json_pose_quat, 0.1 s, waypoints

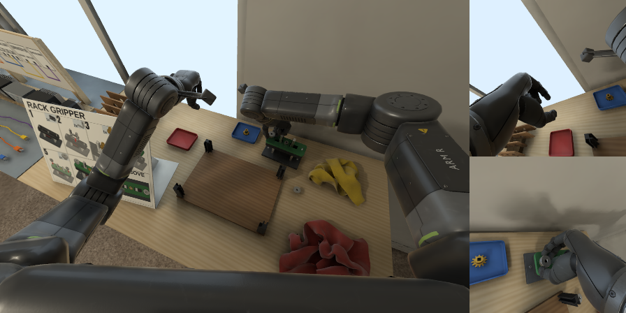R 534 -121 100, 1 0 -100, 48 -88 0, 21, tips 15 26 124, 24 62 125, 6 62 126, -10 40 65, -22 39 58. L 522 131 257, 35 -7 -93, -93 11 -36, 13, tips 15 -27 124, 15 -66 125, 6 -44 74, -10 -40 66, -21 -39 60. Base. Head 2 55. Camera 70 3 623, 56 2 -83, 4 -100 0
{"right": {"position": [0.534, -0.121, 0.100], "rotation": [0.000, -0.969, -0.246, -0.004], "gripper": 0.021, "thumb": [0.015, 0.026, 0.124], "index": [0.024, 0.062, 0.125], "middle": [0.006, 0.062, 0.126], "ring": [-0.010, 0.040, 0.065], "little": [-0.022, 0.039, 0.058]}, "left": {"position": [0.522, 0.131, 0.257], "rotation": [0.112, -0.651, 0.736, -0.144], "gripper": 0.013, "thumb": [0.015, -0.027, 0.124], "index": [0.015, -0.066, 0.125], "middle": [0.006, -0.044, 0.074], "ring": [-0.010, -0.040, 0.066], "little": [-0.021, -0.039, 0.060]}, "base": [0.000, 0.000, 0.000], "head": [0.036, 0.961]}

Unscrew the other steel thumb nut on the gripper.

{"right": {"position": [0.534, -0.118, 0.100], "rotation": [0.001, -0.954, -0.301, 0.001], "gripper": 0.019, "thumb": [0.015, 0.027, 0.124], "index": [0.024, 0.064, 0.125], "middle": [0.006, 0.057, 0.125], "ring": [-0.010, 0.040, 0.066], "little": [-0.022, 0.039, 0.059]}, "left": {"rotation": [0.112, -0.653, 0.735, -0.148], "index": [0.015, -0.067, 0.125], "middle": [0.006, -0.044, 0.073]}, "head": [0.033, 0.955]}
